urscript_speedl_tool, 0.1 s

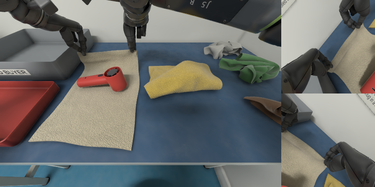R -32 169 380, 0 99 12, -12 -12 98, 0, tips 17 39 123, 22 53 124, 6 47 125, -10 43 56, -22 42 51. L -224 181 371, -1 99 12, -35 11 -93, 0, tips 13 -52 119, 23 -44 124, 5 -58 124, -10 -43 56, -22 -42 51. Base. Head 0 20. Camera 1033, 0 75 66, 100 0 0

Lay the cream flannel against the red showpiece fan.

speedl(in_tool([0.001, -0.017, -0.020, -0.12, -0.02, -0.02]), a=5) # right
rq_move(255) # right
set_thumb([0.000, 0.000, 0.000]) # right
set_index([0.000, 0.000, 0.000]) # right
set_middle([0.000, 0.000, 0.000]) # right
set_ring([0.000, 0.000, 0.000]) # right
set_little([0.000, 0.000, 0.000]) # right
speedl(in_tool([0.010, 0.012, -0.016, 0.10, -0.04, -0.03]), a=5) # left
rq_move(255) # left
set_thumb([0.000, 0.000, 0.000]) # left
set_index([0.000, 0.000, 0.000]) # left
set_middle([0.000, 0.000, 0.000]) # left
set_ring([0.000, 0.000, 0.000]) # left
set_little([0.000, 0.000, 0.000]) # left
set_base([0.000, 0.000, 0.00])
set_head([0.00, 0.00])
